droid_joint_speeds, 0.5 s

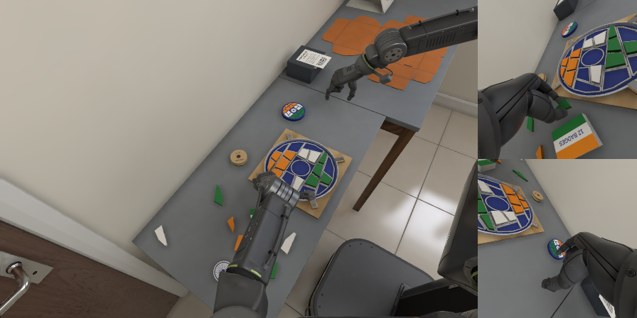R joints 107 83 -123 116 80 -37 7, 463 -328 115, 0 0 -100, 88 48 0, 37, tips 12 5 105, 13 73 105, 5 37 62, -8 34 55, -18 33 50. L joints 85 42 -109 114 50 -44 48, 475 64 67, -1 2 -100, -74 68 2, 5, tips 12 -26 105, 13 -51 106, 5 -37 61, -8 -34 54, -18 -33 49. Torso joints 674. Base. Camera 301 350 757, 39 -40 -83, -81 -58 -9

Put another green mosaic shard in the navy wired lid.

[-0.01, 0.00, -0.01, 0.00, -0.01, 0.01, 0.00, 0.54, 0.000, 0.000, 0.000, 0.000, 0.000, 0.000, 0.000, 0.000, 0.000, 0.000, 0.000, 0.000, 0.000, 0.000, 0.000, 0.07, -0.79, -0.24, 0.17, -0.27, -0.98, 1.56, 0.97, 0.000, 0.000, 0.000, 0.000, 0.000, 0.000, 0.000, 0.000, 0.000, 0.000, 0.000, 0.000, 0.000, 0.000, 0.000, 0.004, 0.000, 0.000, 0.000]
